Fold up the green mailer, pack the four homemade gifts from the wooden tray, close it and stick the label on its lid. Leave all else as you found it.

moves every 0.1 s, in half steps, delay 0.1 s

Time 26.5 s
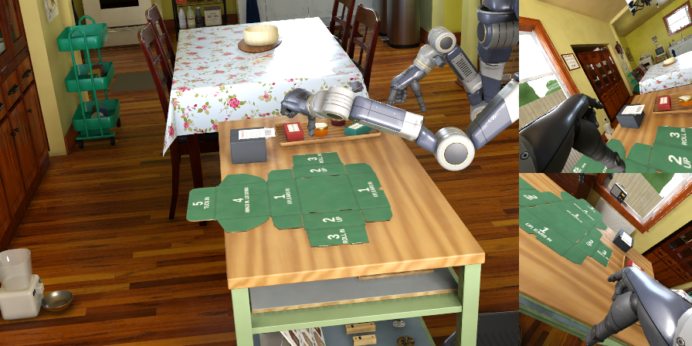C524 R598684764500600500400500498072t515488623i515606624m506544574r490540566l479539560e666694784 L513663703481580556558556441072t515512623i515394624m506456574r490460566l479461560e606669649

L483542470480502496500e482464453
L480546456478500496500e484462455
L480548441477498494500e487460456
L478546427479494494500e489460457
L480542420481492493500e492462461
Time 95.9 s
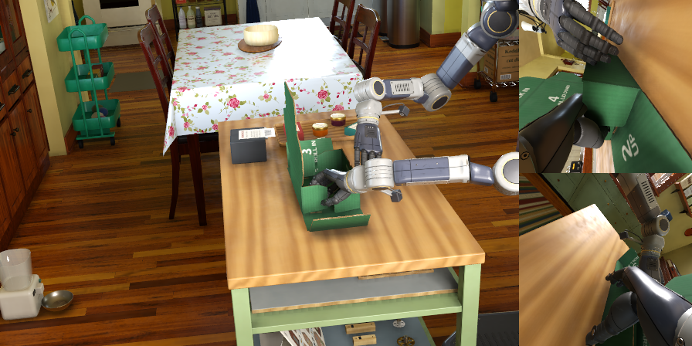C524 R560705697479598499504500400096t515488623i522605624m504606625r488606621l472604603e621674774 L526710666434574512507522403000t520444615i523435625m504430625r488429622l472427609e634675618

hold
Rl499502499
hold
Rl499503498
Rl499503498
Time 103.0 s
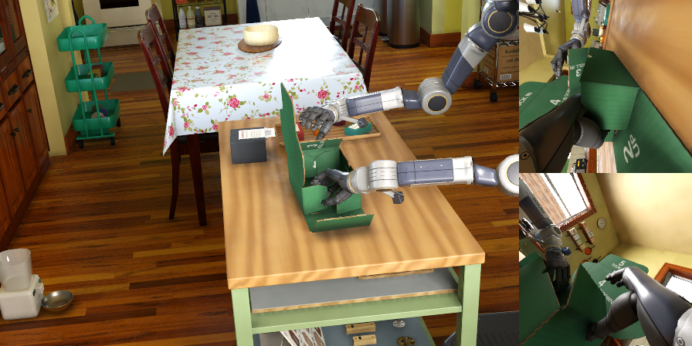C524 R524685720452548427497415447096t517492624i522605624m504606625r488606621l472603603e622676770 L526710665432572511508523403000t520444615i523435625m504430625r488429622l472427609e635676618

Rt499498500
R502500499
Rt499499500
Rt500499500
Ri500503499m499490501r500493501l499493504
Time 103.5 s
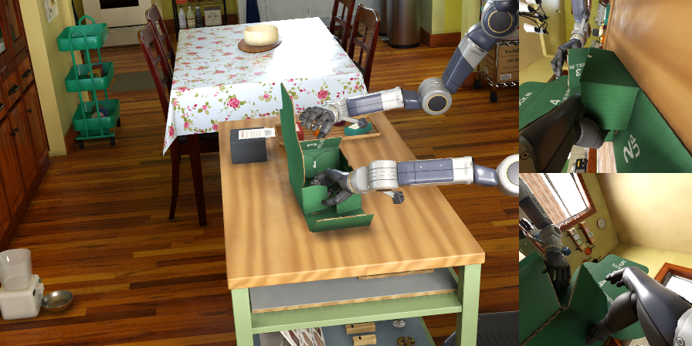C524 R524685719452548427496415447096t516489623i522605624m504606625r488606621l472603603e622676770 L526710665432572511508523403000t520444615i523435625m504430625r488429622l472427609e635676619

Ri500492502r499490502l497491504
Ri501490503m499490501r498490502l497491504
Ri501490503m500490500r498490501l497493503
Ri500490502m500490500r499490501l496498501
Ri500490501m500490499r500490500l497500500
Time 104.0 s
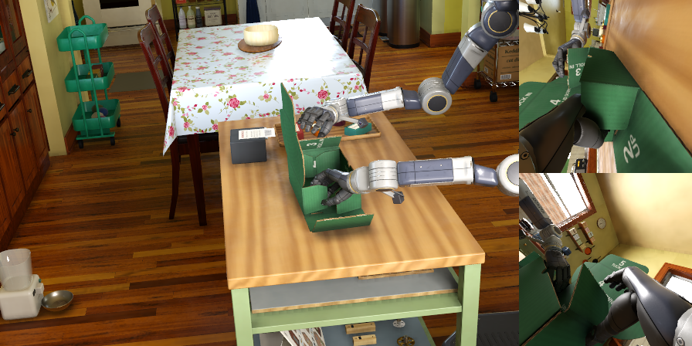C524 R524685719452548427496415447093t515487623i522597627m503593626r486594623l470590609e622676770 L526710665432572511508523403000t520444615i523435625m504430625r488429622l472427609e635676619

Ri500492501m500492500r501490500l499499500
Ri500492500m500492500r501490500l500498501
Ri499492500m500493500r501490499l501496501
Rm500493500r501490499l501496501
Ri499495500m500493500r501492498
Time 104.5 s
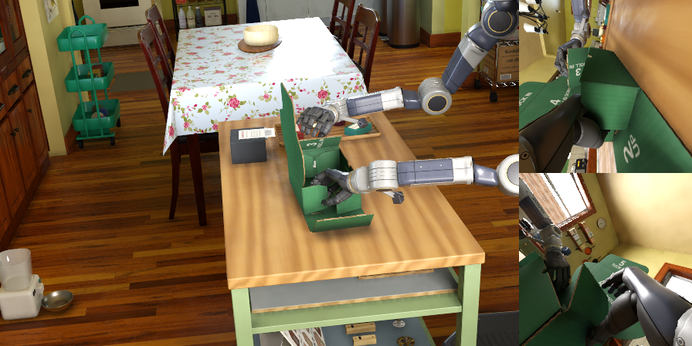C524 R524685719452548427496415447078t515487623i522582628m504579626r487578623l468588610e622676770 L526710665432572511508523403000t520444615i523435625m504430625r488429622l472427609e635676619

Ri500496499m500493499r500495499l501498500
Rm500494499r500497499l501498500
R501500496504498501500i500496499l501496500
R499502490513496500500i500495499l501495500
R497506484525494501500i500495498l501495500
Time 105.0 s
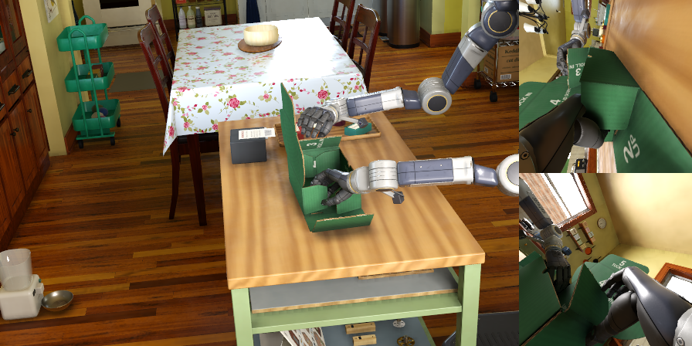C524 R524685719452549427497416446070t515487623i521575627m504569625r487569621l469583610e622676770 L526710665432572511508523403000t520444615i523435625m504430625r488429622l472427609e635676619

R497510476542490500500i500496498l501495500
R498516473551488501500i500495498l501495500
R501520475554488505500i500493498
R504524478552490507500l501497499
R506526484549492510500i499496500l501497499
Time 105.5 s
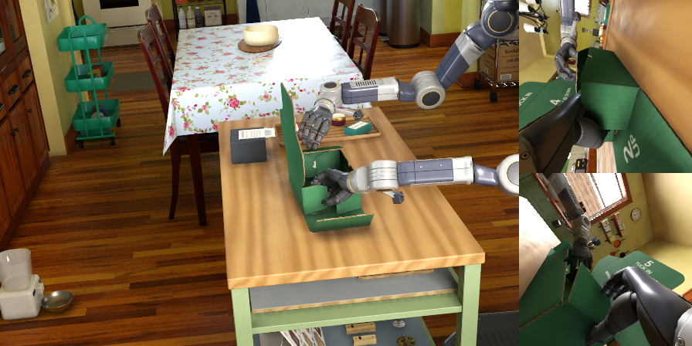C524 R524690714457573447504443418066t516487623i521567624m504569625r487569621l471575610e617671773 L526710665432572511508523403000t520444615i523435625m504430625r488429622l472427609e635676619

R507530489547494511500i499499501e486484510
R505532494545496509500i499501501
R502534499539498511500i501506502
R502534499533500513500i502510502
R501532504524500511500i503511501
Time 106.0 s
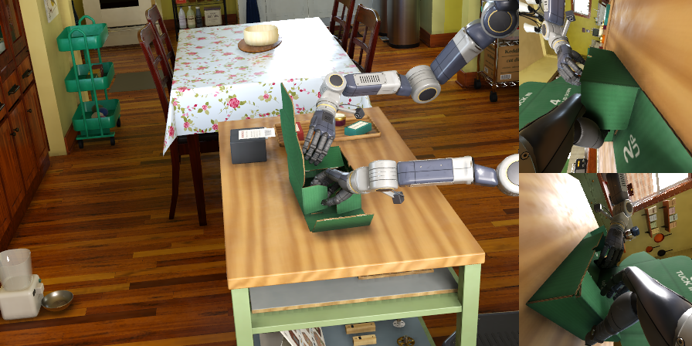C524 R524699713451585480512484402065t516488623i520566625m504569625r487569621l472572609e614668775 L526710665432572511508523403000t520444615i523435625m504430625r488429622l472427609e635676619

R501528510509500508500i503507500
R499524519496502507500i501500499
R500522527483502505500i500495498
R498514528478500503500i499494499
R497508524479500500500
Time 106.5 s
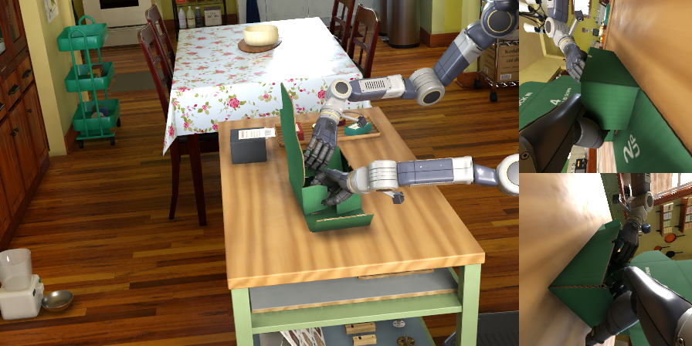C524 R524705717444582485512490401070t516487623i523576626m504569625r487569621l472572609e618671776 L526710665432572511508523403000t520444615i523435625m504430625r488429622l472427609e635676619

R499502517484500501500i500497500
Rm501499500
hold
Rm501498500
Rm501497500
Rt505511502i499503500m500499500r499494501l499492500
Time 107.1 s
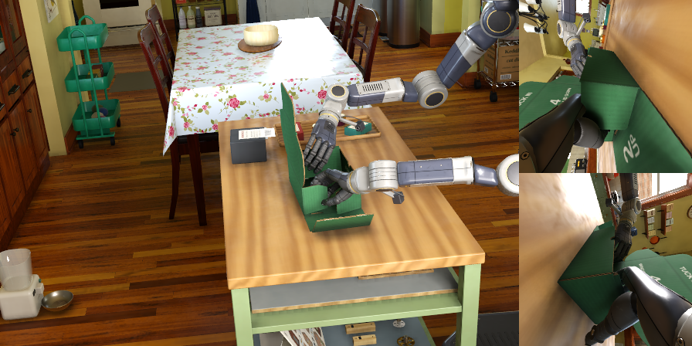C524 R524706719444579476513479403069t516488623i523574626m504570626r487569621l472572609e620672776 L526710665432572511508523403000t520444615i523435625m504430625r488429622l472427609e635676619

Rt506521503i498502500m499500499r500488496l500488499
Rt505530504i498499500m499501499r500488496l501488498
R501500502t503531500i500494501m500501499r501502500l503489497
Rt503533495i501487497m500494500r501496501l504490497
Rt503533492i502487497m500488496r501488495l504490496
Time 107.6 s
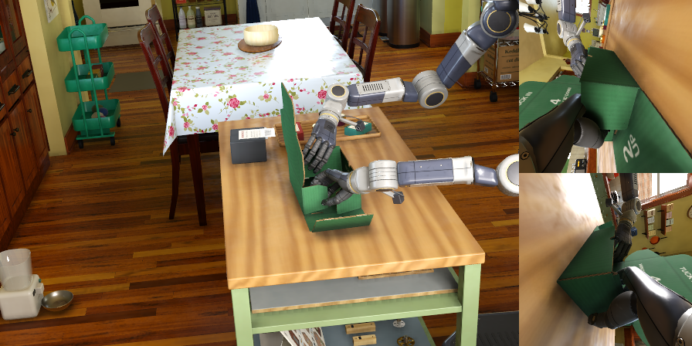C524 R524706719444579476513479403039t522518627i521573626m504570625r487562620l473558607e620672776 L526710665432572511508523403000t520444615i523435625m504430625r488429622l472427609e635676619

Rt501532489i502487497m500488495l504490496
Rt499532488i501487496m501488494
Rt498532488i499487496m501488494r502493497l502492496
Rm501488494r502495498
Ri498491497m500489494r501496498
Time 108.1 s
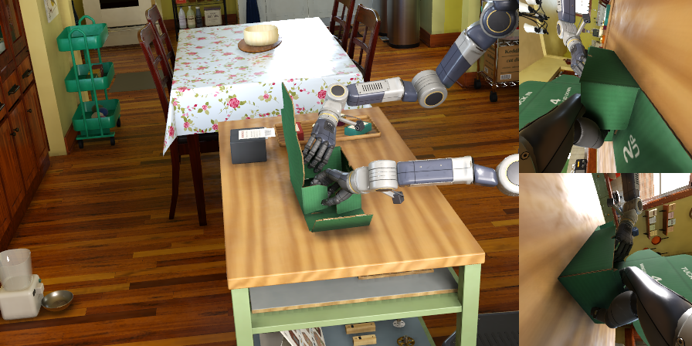C524 R523706720444579477513481403022t523525625i525562624m505560622r487557618l476553606e619672776 L526710666432572511508523403000t521444614i523435625m504430625r488429622l472427609e635676619

Rl501493497
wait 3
R500496500
R500494500
hold
hold
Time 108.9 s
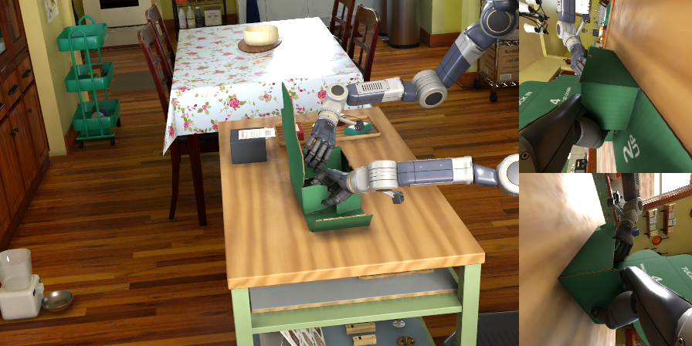C524 R523706720444580477514481403020t523525625i524561623m504558621r487557618l475552606e619672776 L526710666432572511508523403000t520444614i523435625m504430625r488429622l472427609e635676619

hold
R501498504498502501500t493512498i497504502m500506504r500506503l497511503 Lt501490493i498516494
R500498508501504502500t494518496i497501501m500505503r500505503
R499498511501504504500t495524494i497495499m500501502r500503502l498508502
R500502508t500520494i498490497m500495498r500498499
R500504506499500502500t502518495m500493498r501496499
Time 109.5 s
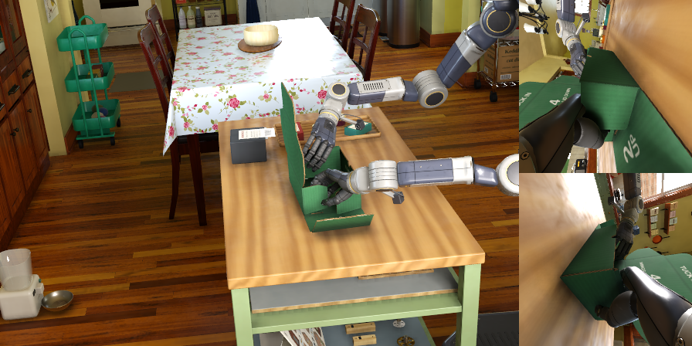C524 R523706721442579479512482402019t517532624i522566625m504565625r487563621l473562609e620672776 L526710665432572511508523403000t520445614i523435625m504430625r488429622l472427609e635676619

R502508506497500503500
R502516508493502504500
R502522508490504507500t503516495
R502522506t504515495m501492497r500494498l499501500
hold
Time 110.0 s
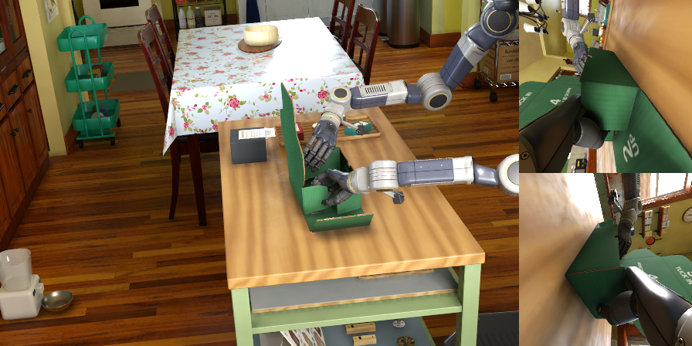C524 R523707722438574475513478403014t516535624i521564625m504564625r488564622l472564609e622674776 L526710665432572511508522403000t520445614i523435625m504430625r488429622l472427609e635676619

R501516504499500498500t506514495i500493498
hold
hold
Rt508516495i500492498m500492497r501492497l499499500
Rt509526489i499486495m500489495r501491496
Rt510527488l499498500
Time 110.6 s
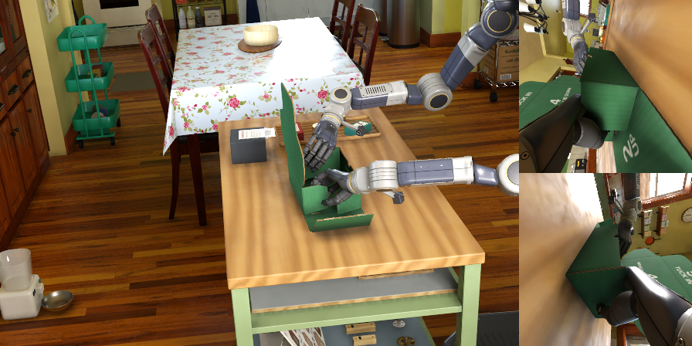C524 R523707722438574475513478403013t517535624i521563625m504563624r487564622l472565609e623675776 L526710665432572511508523403000t520445614i523435624m504430625r488429622l472427609e635676619

Rm500489495
Rl499497500
R503516503t511526489
R503520503494502502500
R503524503493502506500
R504532505494502508500t502529486m501494498r501497499l502496499
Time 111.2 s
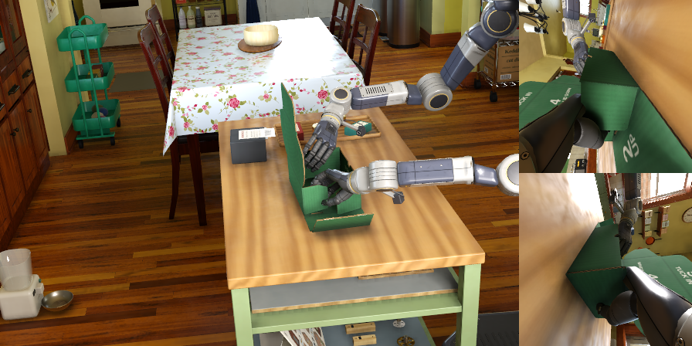C524 R523707722437574475512478403011t517536624i521561624m503562624r487563621l471564610e623675775 L526710665432572511508523403000t520445614i523435624m504430625r488429622l472427609e635676619

R506538505495502510500
R506540505
R505542503497498509500t503528487l501496499
Rr500497499l501496499
R505540503
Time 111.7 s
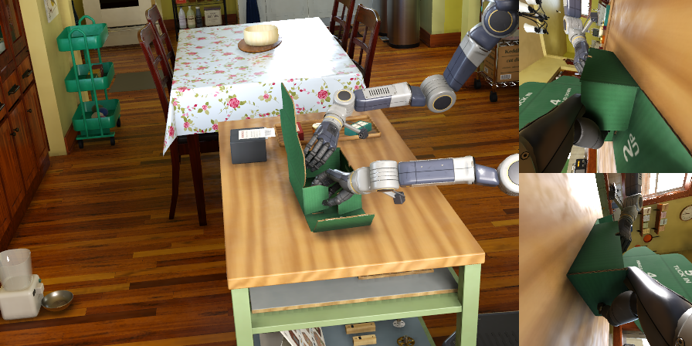C524 R523708723434572477509477403006t516537623i520557623m504560624r488563621l472566610e625676775 L526710665432572511508523403000t520445614i523435624m504430625r488429622l472427609e635676619

Rl500497499
hold
hold
R505544503l500498500
R505546503
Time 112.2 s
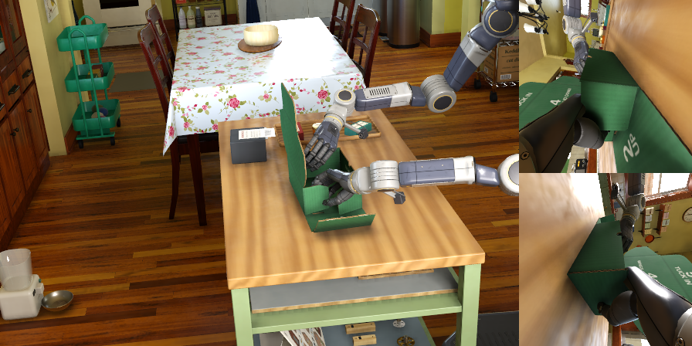C524 R523707723434572478510480403005t516538623i520556623m504560623r488563621l473566609e625676775 L527710665432572511508523403000t520445614i523435624m504430625r488429622l472427609e635676619

R505548503
hold
hold
R507552502
R507554502487498506500
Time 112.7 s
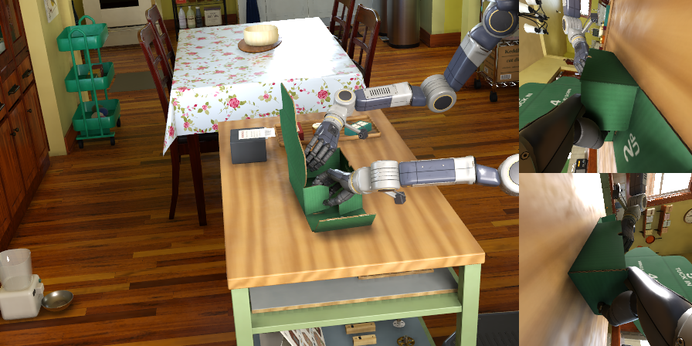C524 R523708723433571479511481402005t516538623i520557623m504560623r488563621l473566609e625676775 L527710665432572511508523403000t520445614i523435624m504430625r488429622l472427609e635676619

R507556502487498506500
hold
hold
R507546502484498496500t501524490i500494498m500497499
R507536502487496491500t500520492i500496499m500498499 Lt501491494
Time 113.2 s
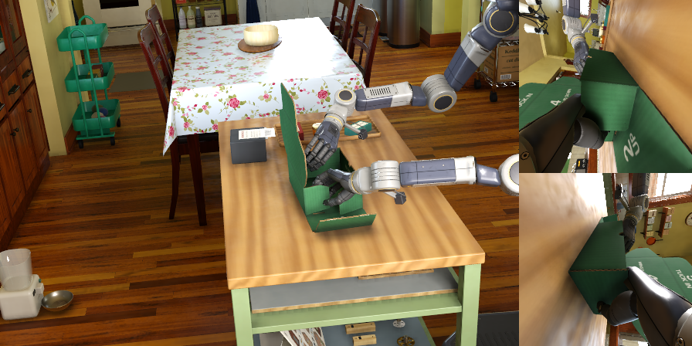C524 R522707723431570479512483402005t518539623i520557623m504560624r488563621l473565609e625676775 L527710665431572511508523403000t520445614i523435624m504430625r488429622l472427609e635676619

R504524501487496491500t501517493i500497499r500499500e499500502
R502512501492494494500t502515495i500498500m500499500 Li498513496
R501510502496492501500t503513496i500499500l500498500
Rt503511496
hold
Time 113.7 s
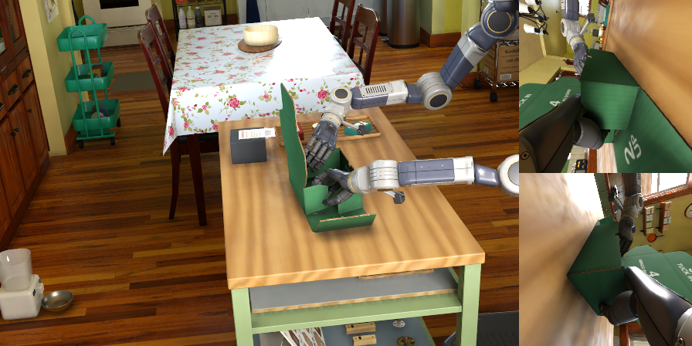C524 R523708723439576477511479403006t514539623i521558624m504561624r488564622l473567610e622674777 L526710666432572511508522403000t520445614i523434625m504430625r488429622l472427609e635676619

Rt502510496m500499499
Ri500499499
R501512502t503519492i500494497m500497498r500497499
R502512506t504525488i500491496m500495498r500496499l499497499
Rt504525488
Rt504525488i499491497m501494498
hold
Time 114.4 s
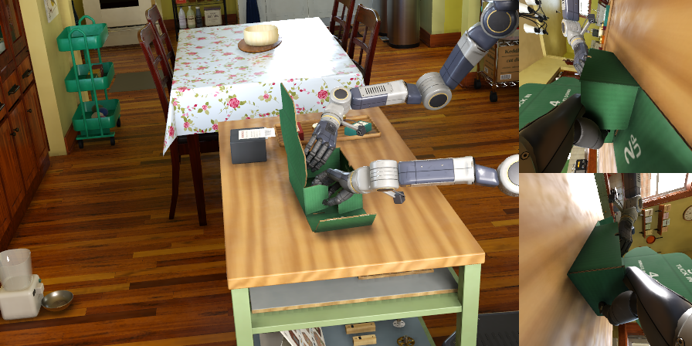C524 R523708723439575476512478403005t514540622i521558623m504561624r488564622l473567609e622674777 L527710666432572511508522403000t520445614i523434625m504430625r488429622l472427609e635676619

R501512504
R501514504495500504500t503525488i500490496m500494498r500495498l500497500
R502518506494500508500
R502524506495500510500
R504532505496502514500
R504536505496502514500t504525488i499491497r500496499
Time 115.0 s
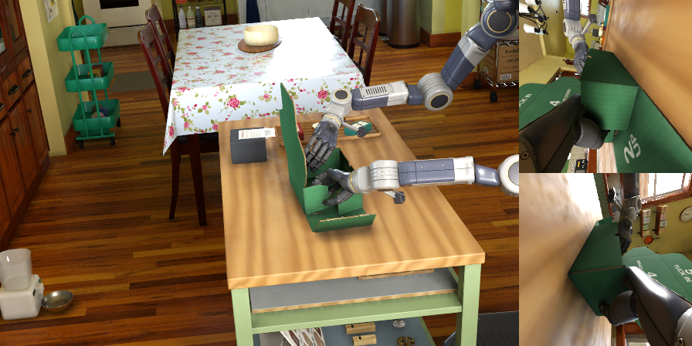C524 R523708723437574475511476404005t514540622i521558623m504561624r487564622l473568610e623675776 L527710665432572511508522403000t520445614i523434625m504430625r488429622l472427609e635676619

R504538505498500513500
R503538503l499496499
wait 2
R503542503
R503544503t504525488l499497500
R503546503
hold
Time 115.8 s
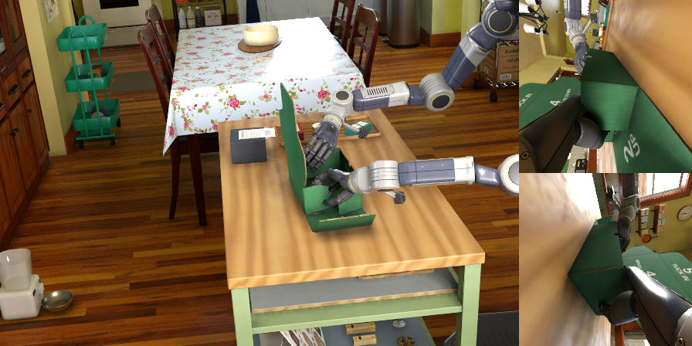C524 R523708723437573475510475404005t514540622i521558624m504561624r487565622l473569610e624675776 L527710665432572511508522403000t520445614i523434625m504430625r488429622l472427609e635676619

hold
R503550503499498517500
R503552503
R505554503499500517500
hold
hold
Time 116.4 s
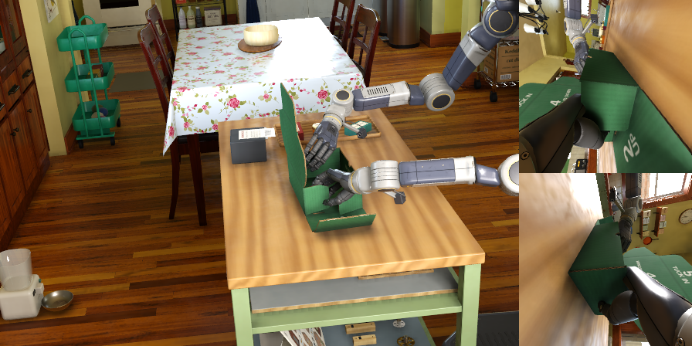C524 R523707723434571475512478403005t516540622i521558624m504562625r487565622l473569610e624675776 L527710665432572511508522403000t520445614i523435625m504430625r488429622l472427609e635676619

Rt503526487i499488495m500492497
hold
hold
R506546500493502504500t501522491i500491497m500493498l499497499
R506536498494500500500t501518493i500493498m500494498
R503524497496500499500t501516494i500494498m500495498r501496499
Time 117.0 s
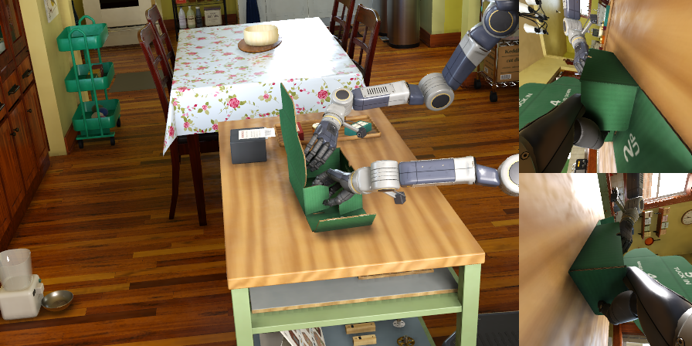C524 R523708723436573476512479403005t516541622i520559624m504562625r487565622l473568609e623675776 L527710665432572511508523403000t520445614i523434625m504430625r488429622l472427609e635676619

R501512498501496502500t503514494i500495498m500496498l500498500
R501510498t503513495i500496498
Rt503512496r500497499 Lt501493496
Ri500496499
Rt502511496m500497499l500499500
